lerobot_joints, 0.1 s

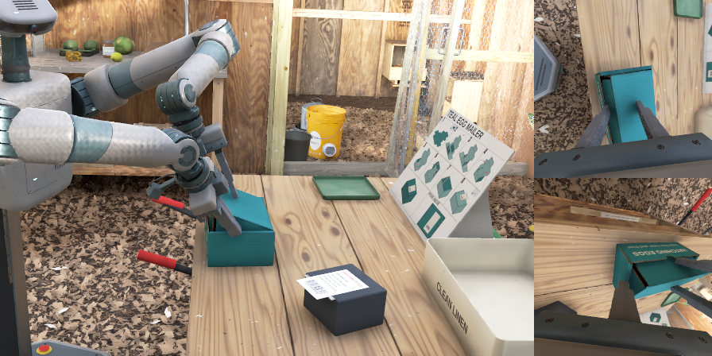R joints 117 43 -119 108 -71 38 39, 651 -115 946, 29 53 -80, -37 83 42, 0. L joints 117 11 -104 108 -88 85 28, 577 -2 965, 36 16 -92, 84 37 39, 60. Torso joints 579. Base. Camera 1038 -1306 1510, -24 91 -33, 96 27 5
{"right_j1.pos": 117.0, "right_j2.pos": 43.1, "right_j3.pos": -118.9, "right_j4.pos": 108.2, "right_j5.pos": -71.4, "right_j6.pos": 38.2, "right_j7.pos": 39.0, "right_grip.pos": 0, "left_j1.pos": 116.9, "left_j2.pos": 10.7, "left_j3.pos": -104.1, "left_j4.pos": 107.7, "left_j5.pos": -87.8, "left_j6.pos": 84.7, "left_j7.pos": 27.7, "left_grip.pos": 47, "t1.pos": 579.2, "forward.pos": 0.0, "left.pos": 0.0, "turn_left.pos": 0.0}

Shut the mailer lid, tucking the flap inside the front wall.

{"right_j1.pos": 116.6, "right_j2.pos": 42.6, "right_j3.pos": -119.5, "right_j4.pos": 108.2, "right_j5.pos": -72.0, "right_j6.pos": 38.2, "right_j7.pos": 39.4, "right_grip.pos": 0, "left_j1.pos": 114.6, "left_j2.pos": 12.6, "left_j3.pos": -102.0, "left_j4.pos": 103.7, "left_j5.pos": -82.1, "left_j6.pos": 84.3, "left_j7.pos": 21.9, "left_grip.pos": 45, "t1.pos": 578.5, "forward.pos": 0.0, "left.pos": 0.1, "turn_left.pos": 0.0}
